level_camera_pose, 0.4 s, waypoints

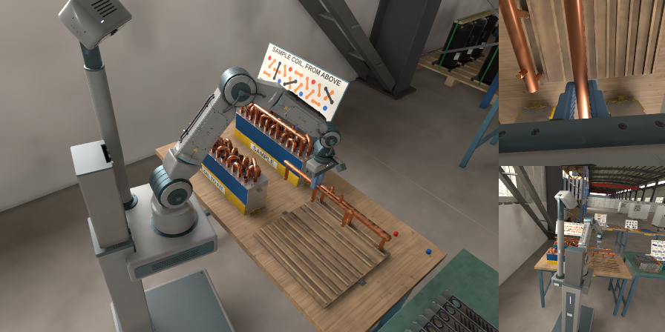R 301 889 982, 0 100 0, -79 0 -62, 17. Base. Camera 1097, 4 64 77, 100 -6 0
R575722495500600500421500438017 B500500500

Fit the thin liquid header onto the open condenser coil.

R545704512499600500421499438000
